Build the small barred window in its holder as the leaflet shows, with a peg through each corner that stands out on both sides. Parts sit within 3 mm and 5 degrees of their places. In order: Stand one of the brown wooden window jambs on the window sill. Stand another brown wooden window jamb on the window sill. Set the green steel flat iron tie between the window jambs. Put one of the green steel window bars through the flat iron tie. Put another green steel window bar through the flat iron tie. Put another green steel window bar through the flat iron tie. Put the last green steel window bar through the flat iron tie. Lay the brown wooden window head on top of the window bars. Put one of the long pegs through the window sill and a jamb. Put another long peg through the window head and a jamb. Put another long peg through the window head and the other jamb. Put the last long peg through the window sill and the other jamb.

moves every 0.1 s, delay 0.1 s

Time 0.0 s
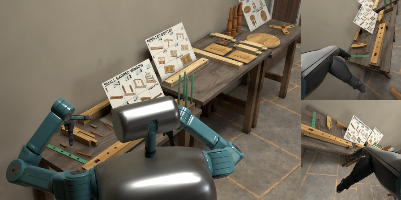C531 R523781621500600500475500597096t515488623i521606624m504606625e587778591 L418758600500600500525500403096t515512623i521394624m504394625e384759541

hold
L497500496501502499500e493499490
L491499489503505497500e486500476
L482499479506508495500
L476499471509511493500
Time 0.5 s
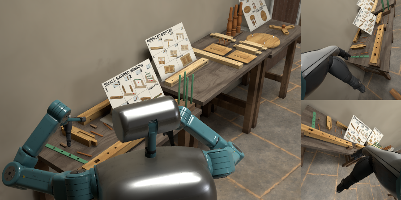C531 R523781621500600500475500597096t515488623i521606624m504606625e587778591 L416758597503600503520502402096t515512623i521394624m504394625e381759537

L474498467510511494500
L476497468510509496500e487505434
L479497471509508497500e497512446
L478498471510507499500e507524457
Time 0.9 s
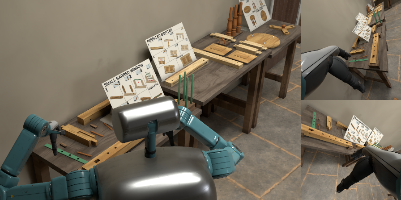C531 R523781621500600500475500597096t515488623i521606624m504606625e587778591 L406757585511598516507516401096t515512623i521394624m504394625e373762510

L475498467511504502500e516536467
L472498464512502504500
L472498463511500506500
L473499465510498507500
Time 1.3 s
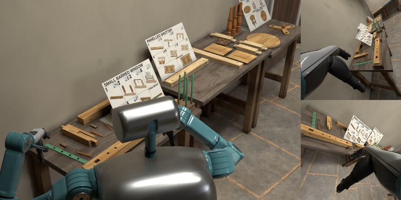C531 R523781621500600500475500597096t515488623i521606624m504606625e587778591 L395756572510594532500533405096t515512623i521394624m504394625e379776496

L479500472508497507500
L486501480505498505500
L492501490
L497501497500499501500
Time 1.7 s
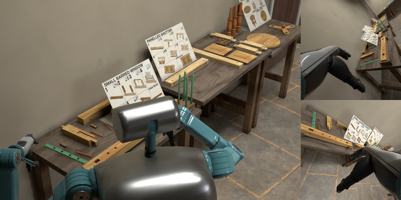C531 R523781621500600500475500597096t515488623i521606624m504606625e587778591 L388755561501590543499543410096t515512623i521394624m504394625e388787492

hold
L500500500
hold
B502499501
B508497503
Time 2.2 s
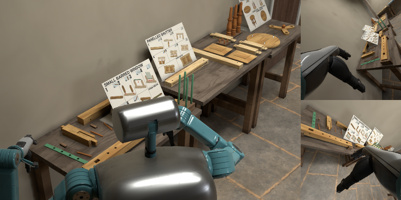C531 R523781621500600500475500597096t515488623i521606624m504606625e587778591 L387756561500591542499542409096t515512623i521394624m504394625e388788492

B518493507
B530489512
B540486516
B548483520
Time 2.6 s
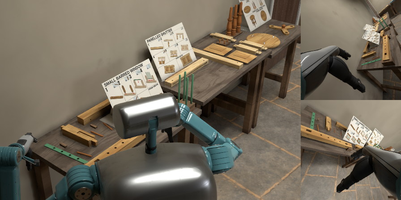C531 R521781629500600500473500596096t515488623i521606624m504606625e586778600 L387755566499590543501543410096t515512623i521394624m504394625e389788497

B554481522
B558479524
B560478525
B561478525
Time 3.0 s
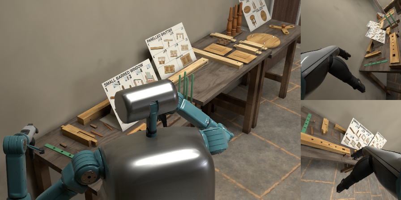C531 R515781654500600500467500594096t515488623i521606624m504606625e581778629 L385756582496591542507543410096t515512623i521394624m504394625e392788514

B559479524
B555480522
B549482520
B542485518
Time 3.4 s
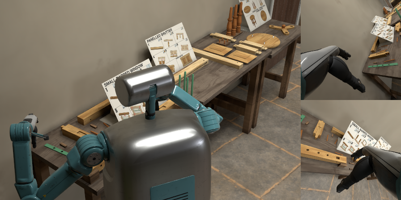C531 R505781682500600500460500592096t515488623i521606624m504606625e573778662 L381756601493591542514542410096t515512623i521394624m504394625e393788533

B533488514
B523492509
B512496505
hold
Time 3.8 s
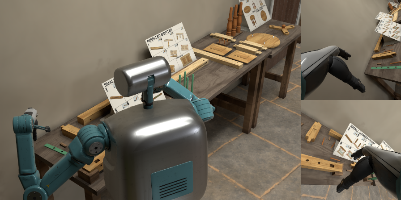C531 R499781698500600500456500590096t515488623i521606624m504606625e567778681 L378756612492591541518542411096t515512623i521394624m504394625e393788544

hold
hold
hold
hold
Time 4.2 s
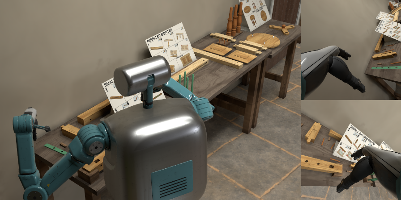C531 R498781698500600500456500590096t515488623i521606624m504606625e567778682 L378755611491591542518542411096t515512623i521394624m504394625e393788544

hold
hold
R500503500 L500502500e500500495
R500508501e499508501 L500508501e500502488
R500513500e500512503 L500513501e500505485
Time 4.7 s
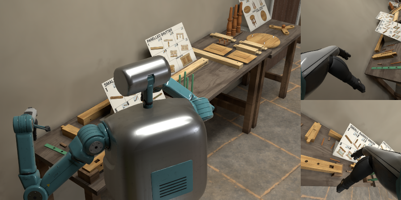C531 R498782699500600500456500590096t515488623i521606624m504606625e567778682 L378756612491591541518542411096t515512623i521394624m504394625e393788543

R500511500e500510504 L500512500e500505487
Re500504503 Le500501490
hold
hold
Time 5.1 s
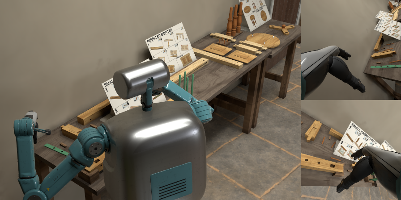C531 R498786699500600500456500590096t515488623i521606624m504606625e567782683 L378760612491591541518542411096t515512623i521394624m504394625e393789538

L500500500
hold
hold
R501503506501499498500t500506501i500494501m500494500e506495501
R503508516503498496500t500511501i500489501m500488500e514489503
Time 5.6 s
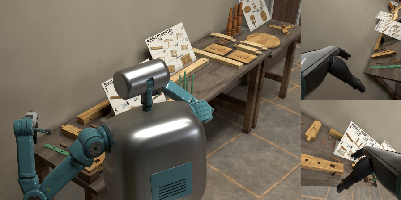C531 R498785699500600500456500590096t515488623i521606624m504606625e567782683 L378760612491591542518542411096t515512623i521394624m504394625e393789538

R506513528505496493500t500511501i500488501m500488500e522481505
R508518538506495491500t500506500i500495500m500495500e522481504
R510521545508494490500t500505500i500496500m500495500e517488501
R511524548509493489500t500504500i500498500m500498500e511495499
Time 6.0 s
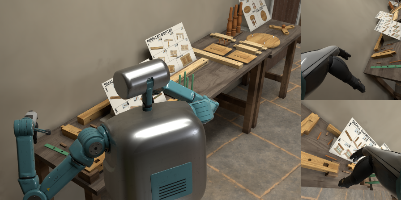C531 R501790709509599506451499587079t515500624i521593626m504594625e574775685 L378760612491591542518542411096t515512623i521394624m504394625e393789538

R511525548509492488500t500511501i500493501m500496500e506501498
R511526547508492488500t500503500i500499500m500499500e503504497
R512529545508491489500t500498500m500499500
R512530545509491489500
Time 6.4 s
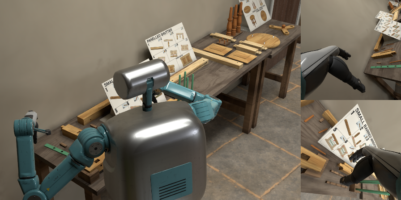C531 R506800730524595519442498582067t515507625i521588626m504591625e577774684 L378760612491591542518542411096t515512623i521394624m504394625e393789538

R513529546510491488500
R513528546510491488500
R513527546510491489500
R513526546510491490500
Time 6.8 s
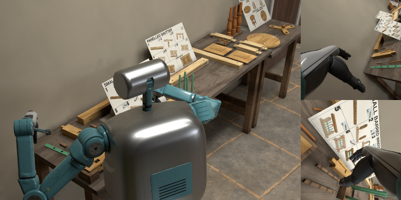C531 R512812749536587534432499574073t515503625i521591626m504591625e576776684 L378760612491591542518542411096t515512623i521394624m504394625e393789538

R512523544510492490500
R510520539510492491500
R508516530508494493500
R505511520505496496500
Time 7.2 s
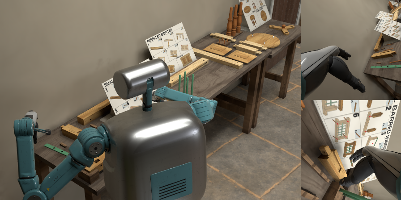C531 R517821768543575550424500565073t515503625i521591626m504591625e572777685 L378760612491591541518542411096t515512623i521394624m504394625e393789538

R502506511503498498500
hold
R500501500
hold
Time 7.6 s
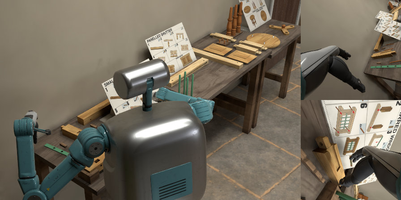C531 R518824774544571555422500563073t515503625i521591626m504591625e569777685 L378760612491591542518542411096t515512623i521394624m504394625e393789538

hold
hold
hold
R502510504500499500500
R504521508
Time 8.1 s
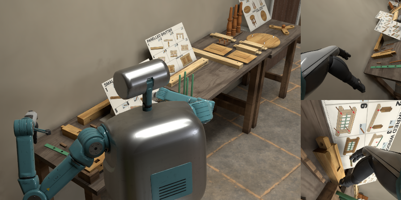C531 R519824774544571555422500563073t515503625i521591626m504591625e569778685 L378760612491591542518542411096t515512623i521394624m504394625e393789538

R506527511
R506526510
R506523508
R504519506
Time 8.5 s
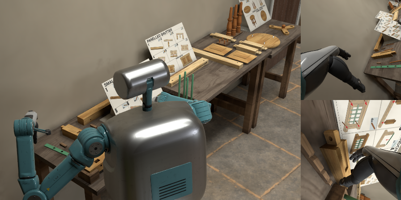C531 R521835778544571555422500562073t515503625i521591626m504591625e565780684 L378760612491591542518542411096t515512623i521394624m504394625e393789538

R504515505
R503512504
R502507502
Rt502501500
